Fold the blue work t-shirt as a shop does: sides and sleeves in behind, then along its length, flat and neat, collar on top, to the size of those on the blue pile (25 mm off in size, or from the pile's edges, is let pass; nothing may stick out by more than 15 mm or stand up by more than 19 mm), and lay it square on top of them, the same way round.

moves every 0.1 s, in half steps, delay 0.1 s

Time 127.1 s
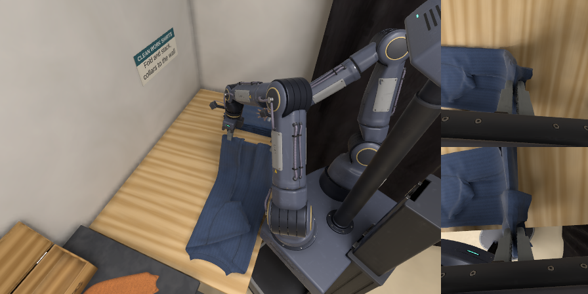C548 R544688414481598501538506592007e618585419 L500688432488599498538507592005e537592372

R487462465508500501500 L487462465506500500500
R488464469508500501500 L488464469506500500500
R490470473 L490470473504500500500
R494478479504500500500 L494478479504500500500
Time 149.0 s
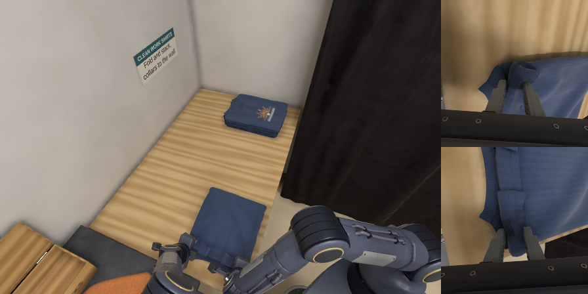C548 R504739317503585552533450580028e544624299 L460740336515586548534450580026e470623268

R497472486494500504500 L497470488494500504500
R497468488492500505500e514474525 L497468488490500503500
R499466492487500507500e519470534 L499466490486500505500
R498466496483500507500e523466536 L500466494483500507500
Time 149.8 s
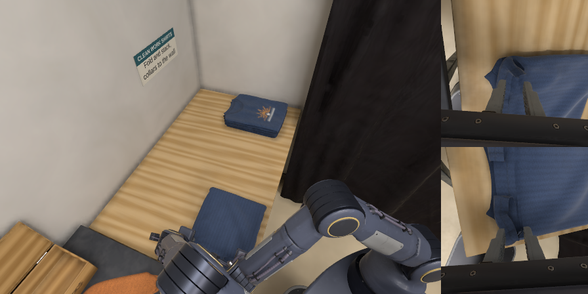C548 R503729315496593538537466587028e552613309 L460729334510594532537466587026e484611278

R505490533479500512500 L522490524477500506500
R508498531481498511500 L520496526477500508500
R508504531481500509500 L520504526479500508500
R508508529481500509500 L520508526481500507500
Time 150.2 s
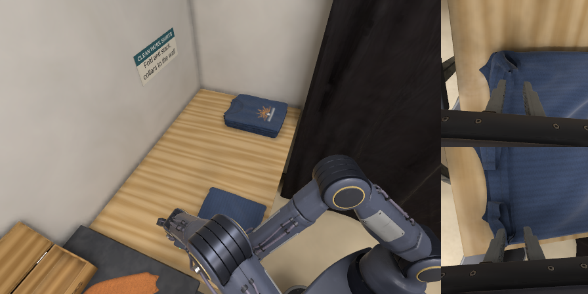C548 R504727322487596524538483591028e558609322 L464727339506598517538482591026e495610290

R508510529483500507500 L518510524483500507500
R508510525487500507500 L516510521485500507500
R506510521490500505500 L515510517490500505500
R505508514492500503500 L511508513492500503500
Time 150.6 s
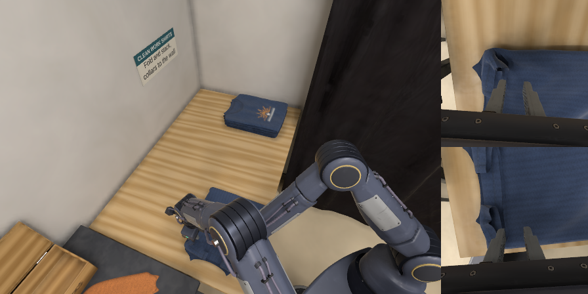C548 R505729328482598512539495592028e562610333 L467729344502600504539495592026e503615300

R503504508 L507504507
R502500502498500502500
hold
hold
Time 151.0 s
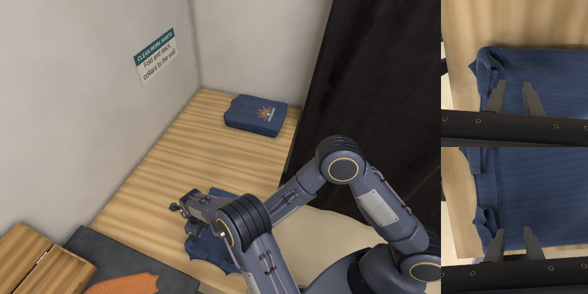C548 R505730330481598508539500592028e563611337 L469730346500600500539500592026e506617303

R502506500500500500472 L502506498500500500474
R502516498500500498500 L502514498
R500528496 L500526496
R500536494498500498500 L500532496
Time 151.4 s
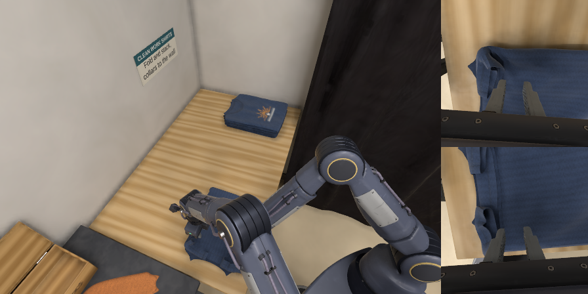C548 R505732330481598508539500592028e562612337 L469732346500600500539500592026e505618303

R500540494498500498500 L502538494
R500540496498500496500 L502536494
R500532496 L502530494
R500522496 L500520496
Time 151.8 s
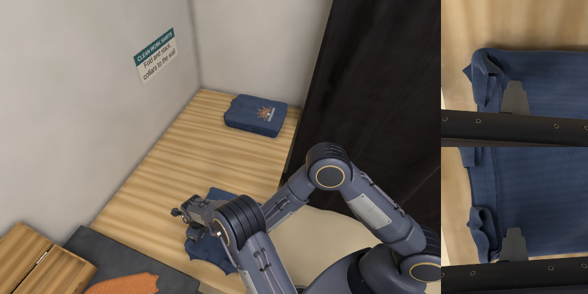C548 R505740329483598507539500592000e557617337 L469739345500600500539500592000e503622305

R500510494 L498508494
R497502490 L497502490
R495498484 L495498484
R495498482 L493498481
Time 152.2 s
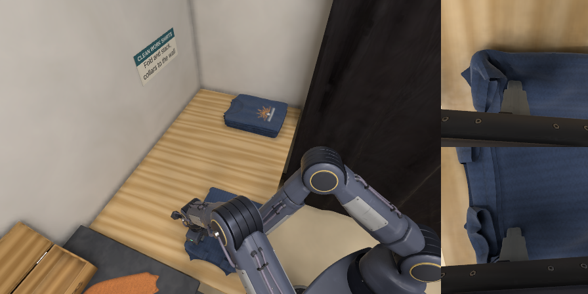C548 R505743329484598507539500592000e555619335 L468742344500600500539500592000e502623306

R496498480 L494498479
R494498477 L494498479
R492498475 L492498477
R492498475 L490498477
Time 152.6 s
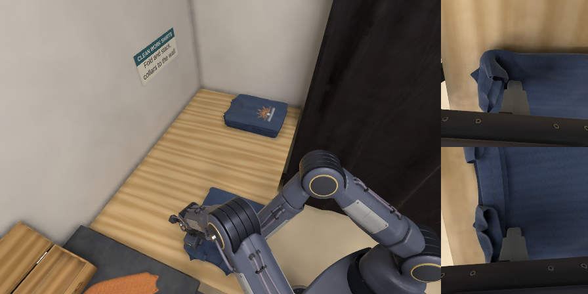C548 R503743324484598507539500592000e554619333 L466742340500600500539499592000e501622304

R494500475 L490498475
R494500475 L492498475
R494498477 L492498477
R492498477 L492498479
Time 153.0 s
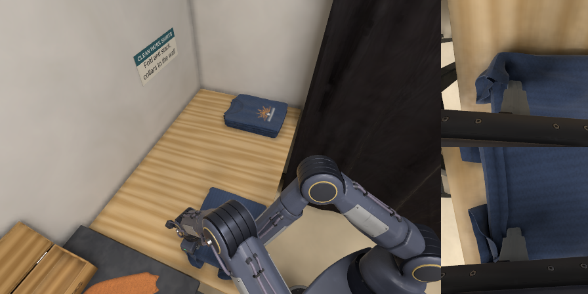C548 R501743319484598507539500592000e552620329 L464742335500600500539499592000e498621301

R494498479 L494498479
R495498482 L495498482
R497498484 L495498484e500500500
R497500486 L497500488e500502502
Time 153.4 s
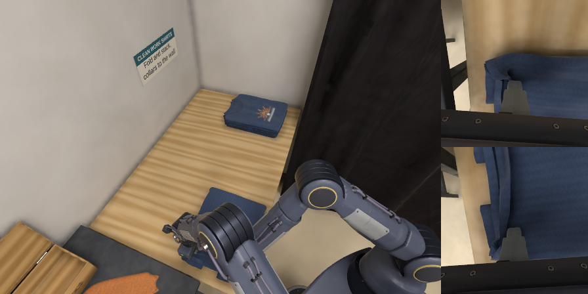C548 R499743315484598507539500592000e551620326 L462742331500600501539499592000e496620299

Re498506506 L499500492
hold
R502498500
hold
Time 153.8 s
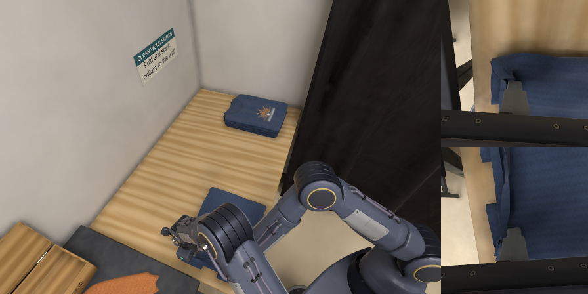C548 R499743313484598507539500592000e550621326 L461742329500600500539499592000e496620299

hold
hold
R500498494 L500498494
R497500488 L497498488
R495500482 L493498481
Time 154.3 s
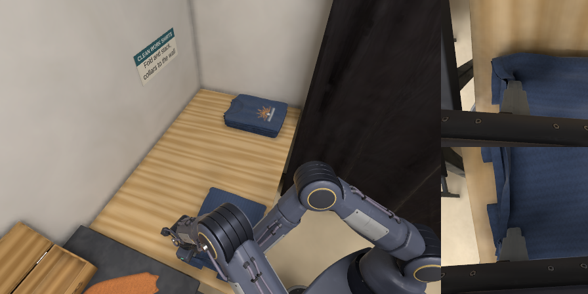C548 R498743313484598507539500592000e550621326 L461742328500600500539500592000e496619299

R494500479 L492500479
R494500477 L492500479
R494500475 L492500477
R494500475 L492500475
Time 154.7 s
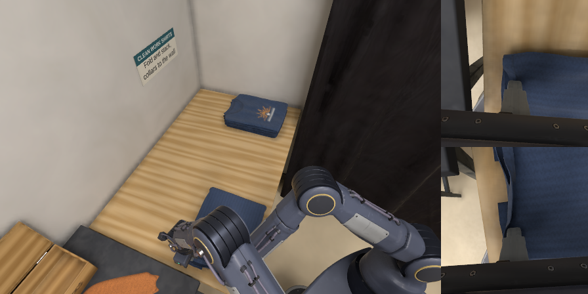C548 R497743309484598507539500592000e549622323 L459743325500600500539499592000e494619297

R494500477 L492500477
R494500477 L492500479
R494498477 L492500479
R495498482 L493500481
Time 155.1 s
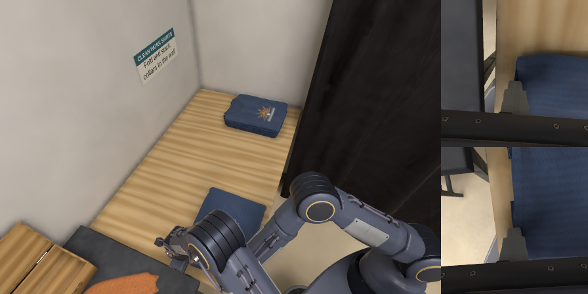C548 R495743304484598507539500592000e547623319 L457743320500600500539499592000e492618295

R495498484 L495498484
R497490484 L497490484
R497478484 L497478484
R499460490 L499462490
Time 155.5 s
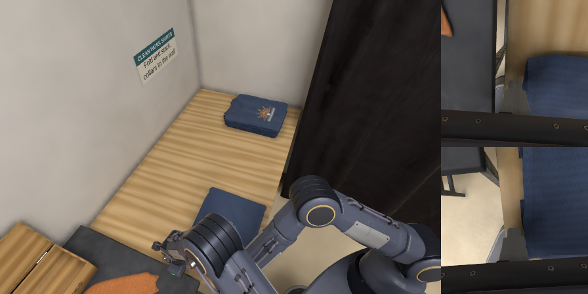C548 R494742300484598507539500592000e546623317 L456742316500600501539499592000e490617292

R500446496 L500446496
R504438504 L504438504
R507440511 L507440511
R509448517 L509448517
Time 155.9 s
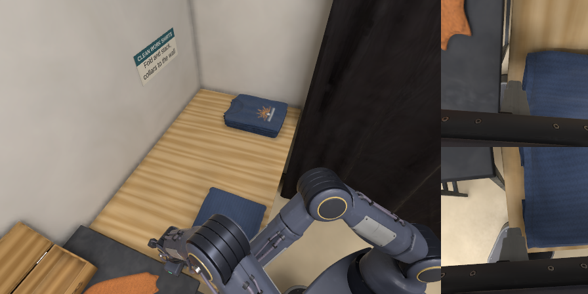C548 R494731300484598507539500592000e550617318 L455731316500600501539499592000e493611289

R511460519 L511460519
R509478513 L509478513
L504490504
hold
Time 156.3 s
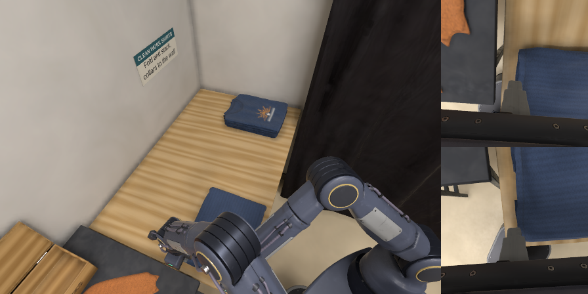C548 R495725303484598507539500592000e555612322 L457725319500600500539499592000e498607287

hold
R502498500 B501500499
B507496493
B519490481
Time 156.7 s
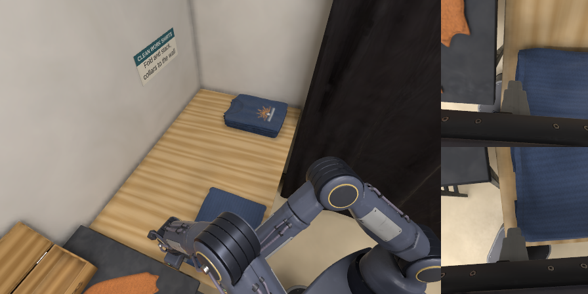C548 R495725303484598507539500592000e555612322 L457725319500600500539499592000e497607287

B533483468
B544477456
B550473450
B553471446
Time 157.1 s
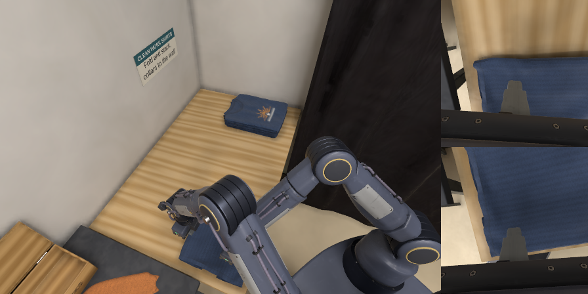C548 R497725329485598509548500588000e558612338 L461725348500600500548499588000e498607308

B551473449
B545476454
B534482465
B523488477
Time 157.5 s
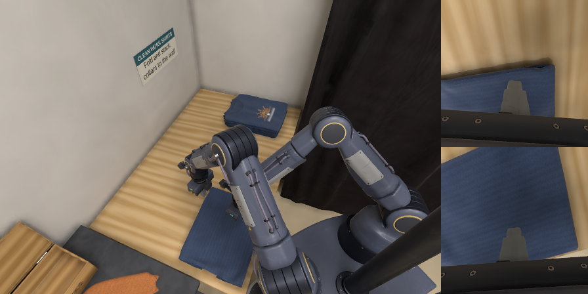C548 R504725363486598510560500580000e567612364 L471725388500600500560500580000e503607344

hold
hold
hold
hold
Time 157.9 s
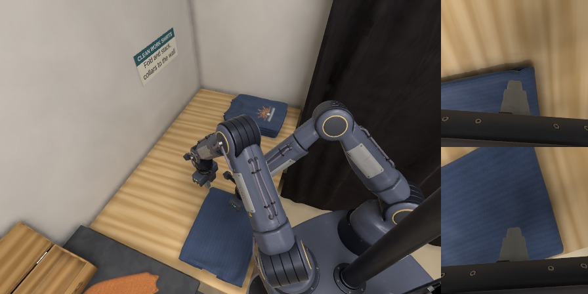C548 R506724368486598511562500578000e570611371 L474724394500600500562499579000e505606353

hold
hold
hold
R504498498500500500537 L504498498500510498537
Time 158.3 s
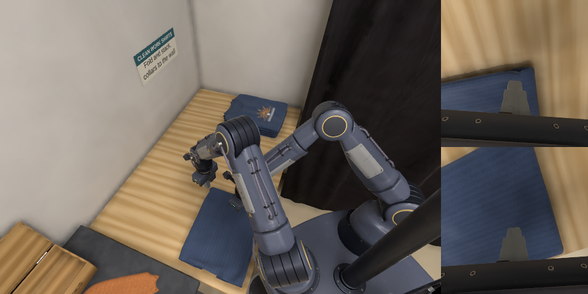C548 R506725369486598511562500578000e570612371 L474725395500600500562500579000e505607353

R504500500498498498500 L504498500500518498500
R506500502498498496500 L504498502502524496500
R506500502498498496500 L506498502502524496500
R506500500498498496500 L504500500502526496500
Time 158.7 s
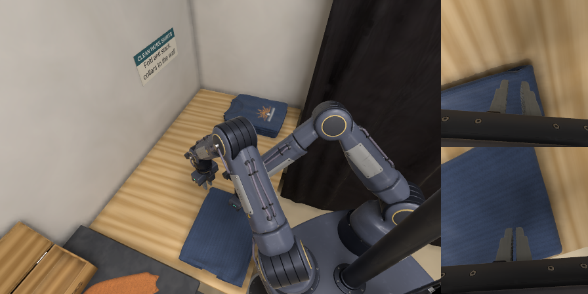C548 R507725369488599510561500579011e570612372 L474725395503600501571497570026e503607352

R506502502496498496500 L506500500500528496500
R508502503496498496500 L504498500500528494500
R508500503496498496500 L506498500502528494500
R508500503496498494500 L504498500502530494500
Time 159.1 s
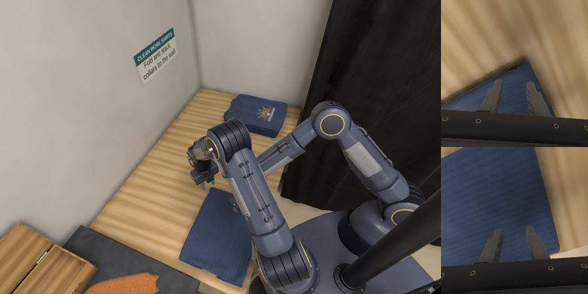C548 R507725370491599508560500580037e570614374 L475725395506600501582495557037e499607351

R508500503496498494500 L506498500502530494500
R508502505496496494500 L506498500502532494500
R508500505496496494500 L506500500502532494500
R510502505496496494500 L504500500502534494500
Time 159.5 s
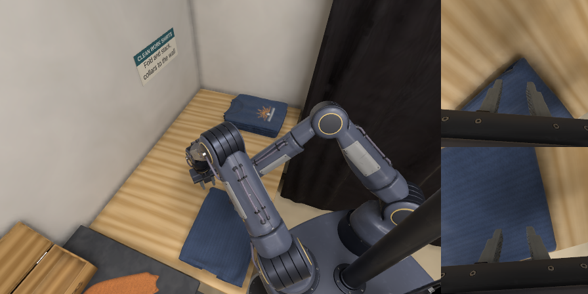C548 R509726371496600505558499581037e570615377 L475725395511599501593490535037e495608349

R510502503496496494500 L504500500502536494500
R510502505494498494500 L506500500502536494500
R508500505494498494500 L506500500502536494500
R510502505495496492500 L506500500502536494500
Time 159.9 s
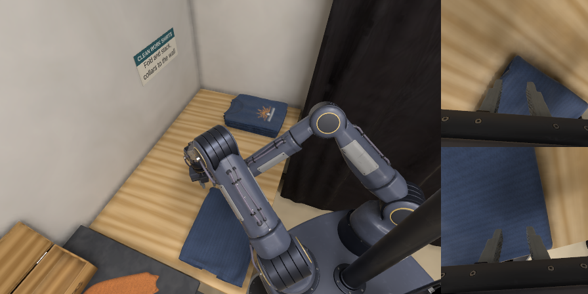C548 R510726372500600501557499582037e570617379 L476726396515599499598485509037e491610348

R510502505497496492500 L506500500502536494500
R510502505497496492500 L506500500502536494500
R510500505495496492500 L506500500502538494500
R510500505495496492500 L506500500502538494500
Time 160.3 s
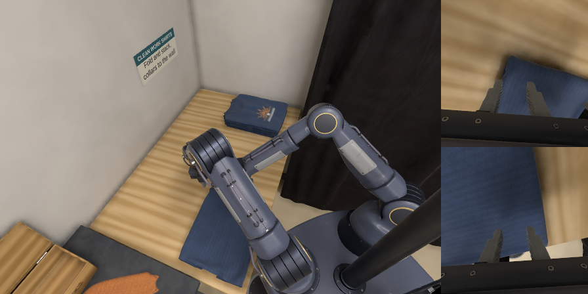C548 R512727373507600498554498584037e570620381 L477726396519598496597481483037e488612347

R512502505495496492500 L506500498502540494500
R512502505495496492500 L504500500502540494500
R512502505495496492500 L506500500503538492500
R509502507495496492500 L504500500507538491500
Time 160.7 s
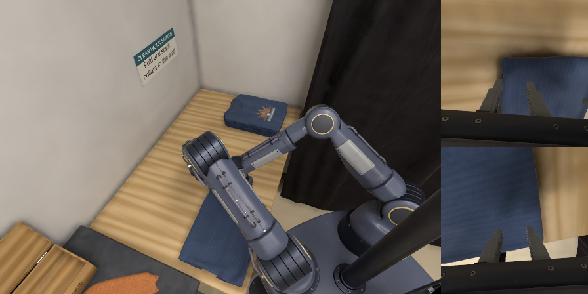C548 R513727375513599495551498586037e569623383 L477726396522597492587477456037e485615348

R509502507495496492500 L506500500509536489500
R509500507495496492500 L506500500511536489500
R512500505495496492500 L506500502511536489500
R512502505495496492500 L506500502511536489500
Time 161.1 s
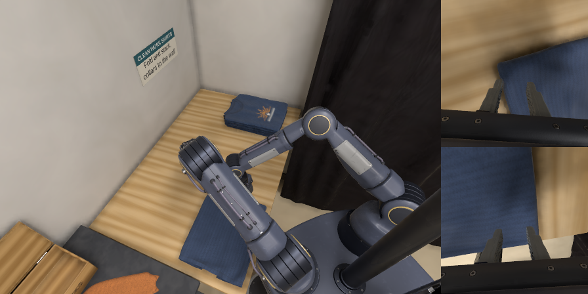C548 R515728376519598491549498587037e568626385 L478727397527596492570474433037e481617346

R510502505497496492500 L506500500511536489500
R510500505497496492500 L506500500513536489500
R510500505495496492500 L506502500511534489500
R510500505495496492500 L506502500511534491500
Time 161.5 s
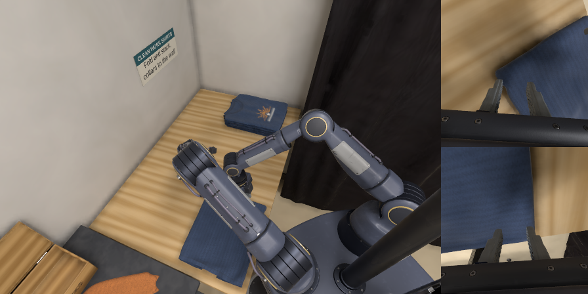C548 R516728377525596489546498589037e567628386 L478727397532594492551476417037e477620345

R510500505494496494500 L508502503511534491500
R510500505496496494500 L506500500511532489500
R510502505496498494500 L506500498509532489500
R510502505497498492500 L504502500509530491500
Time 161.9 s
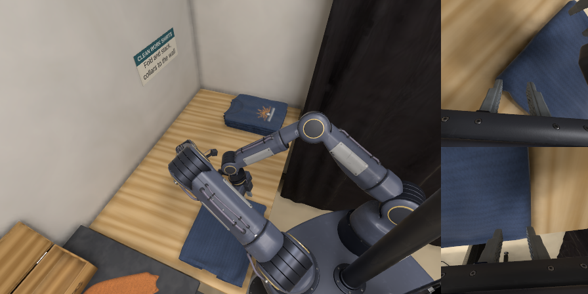C548 R518729379531594486543499590037e567631387 L479728398538592490524480405037e474624344

R510500505496498494500 L506502502511530491500
R508500505496496494500 L506502500509530491500
R508500503496496494500 L506500498509530491500
R508500503496496494500 L506500498509528491500
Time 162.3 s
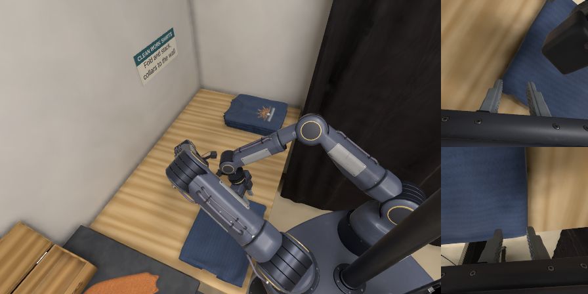C548 R519729380536592484541499591037e566634387 L480728398542590487501485401037e471628344

R508500503496498496500 L504500500509526493500
R508500503496498496500 L504502498509526493500
R508500503498498496500 L504502500509526493500
R506500502498498496500 L504500500507524493500
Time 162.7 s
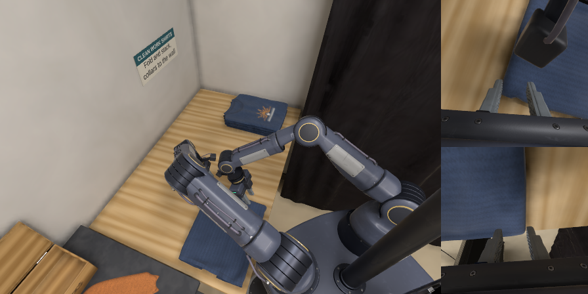C548 R521729381540590483540500592037e565636387 L481729398544588485481492402037e470631344

R506500502498498496500 L504500498507524493500
R506498502498498496500 L504500498507522493500
L504500498506520494500
R504500500498500498500 L504500498504512496500
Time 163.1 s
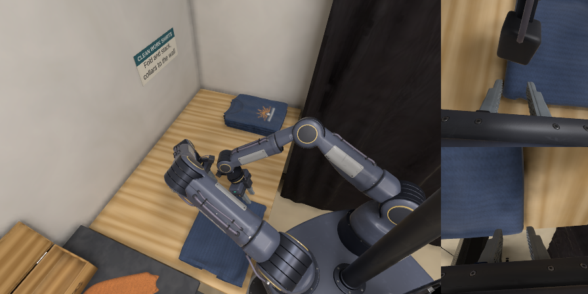C548 R521730381543589482539500592037e564638387 L481729398546587481465498406037e469635345

hold
R504500498500500500500
R502498498
hold
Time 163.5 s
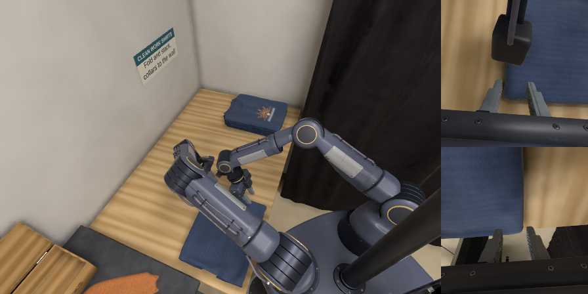C548 R521730381543588482539500592037e564638387 L481730398547586481462500408037e469635345

R502502500 L502502500
R504508500 L504508502
R504514502 L504514502
R504518504 L504518502
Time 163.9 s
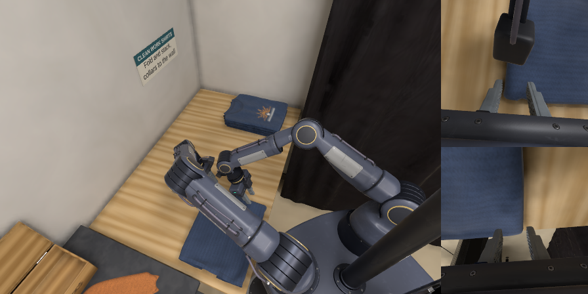C548 R521731382543588482539500592037e564639387 L481731399547586481462500408037e469636346

R504524504 L504524502
R504528502 L504528502
R504530500 L502530500
R502530498 L502530498
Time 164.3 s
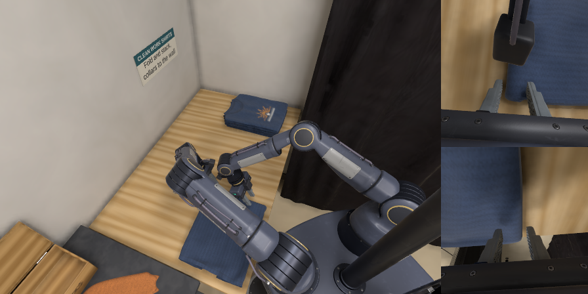C548 R522736382543588482539500592037e563642388 L481736399547586481462500408037e468640348

R502528498 L502526498
R502524498 L502522498
R502516498 L502516498
R502510498 L502510498
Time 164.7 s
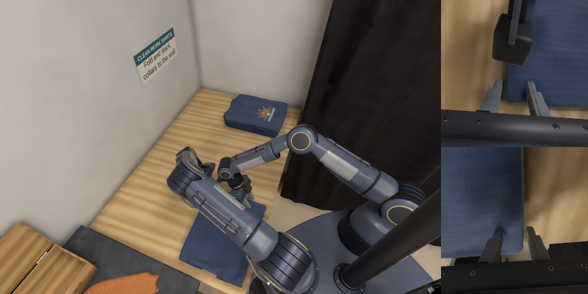C548 R522742382543588482539500592037e561646388 L481742399547586481462500408037e468644349

R502504498 L502504498
hold
hold
R502500500500500500497 L502500498500500500497
hold
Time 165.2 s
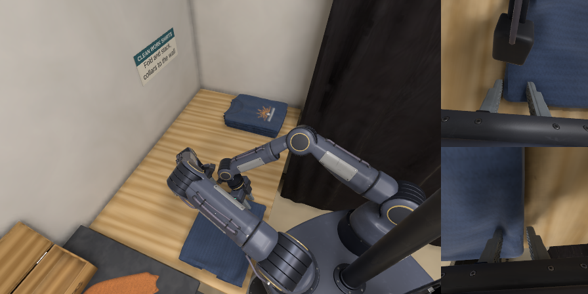C548 R522743382543588482539500592037e561647388 L481743399547586481462500408037e468645349

hold
hold
R504498498500500500497 L504498500500500500497
hold
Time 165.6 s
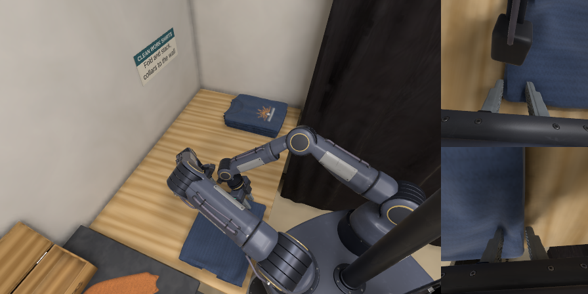C548 R522743382543588482539500592031e561647387 L481743399547586481462500408031e468645349

R502498498500500500497 L502498500500500502497
L502498498
R502500498500500500497 L502498498502500500497
hold
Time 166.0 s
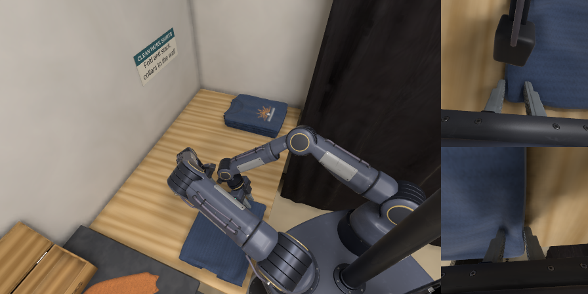C548 R522743382543588481539500592025e561647387 L481743399546587480462500408026e468645349

R502498500502500500497 L502498498500500500497
hold
R502500498500500502497 L502500500500500500497
R502500498 L502500500
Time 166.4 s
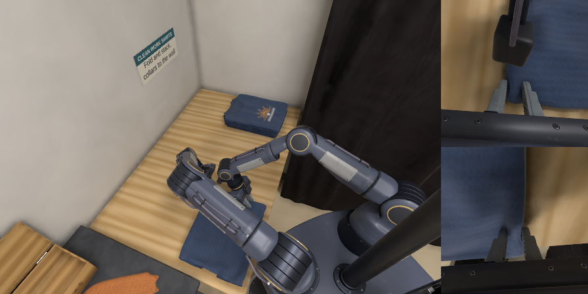C548 R522743382543588482539500592020e561647387 L481743399546586481462500408021e468645349

R502498500500500500497 L502498498500500500497
L502498498
R504500498500500500497 L502500498500500500497
hold
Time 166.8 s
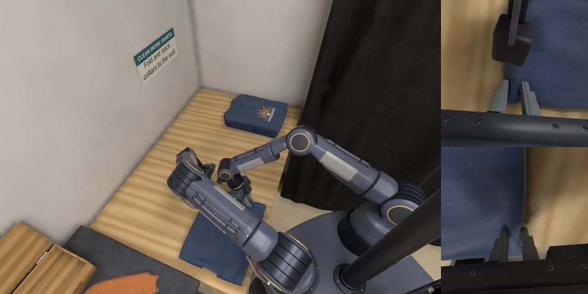C548 R521743382543588482539500592018e561647387 L481743399547586481462500408019e468645349

R502500498500500500497 L502500498500500500497
hold
R502500498500500500497 L502500498500500502497
hold
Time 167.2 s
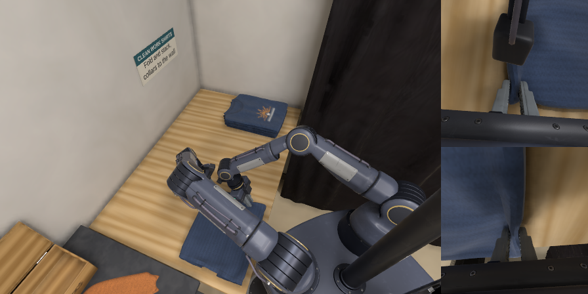C548 R521743382543588482539500592012e561647387 L481743399547586481462500408013e468645349

R504500498500500500497 L504498500500500500497
hold
R504500498500500500497 L502500498500500500497
R502500498500500502507
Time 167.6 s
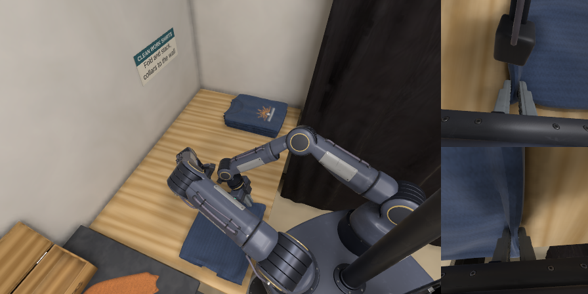C548 R522743382544588482539500592011e561647387 L481743399547586481462500408011e468645349

R502500498500500502507
hold
L502500498500500502497
L502500498500500502507
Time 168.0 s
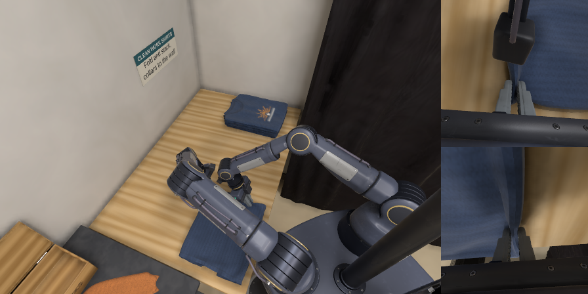C548 R522743382543588482539500592011e561647388 L481743399547586481462500408008e468645349

L502500500502500500507
hold
L502500498
hold
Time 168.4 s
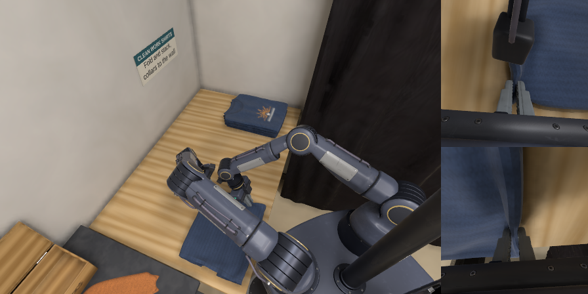C548 R521743382543588482539500592011e561647388 L481743399547586481462500408006e468645349

hold
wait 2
R504500500500500500490 L502500500500500502490
hold
R502496498 L502496498
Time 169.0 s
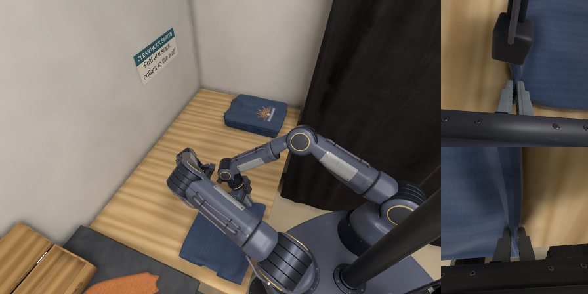C548 R522743382543588482539500592011e561647388 L481743399547586481462500407005e468645349

R502490498 L502488498
R502482498 L502480498
R504472498 L502470498500502500500
R502464496 L502462498
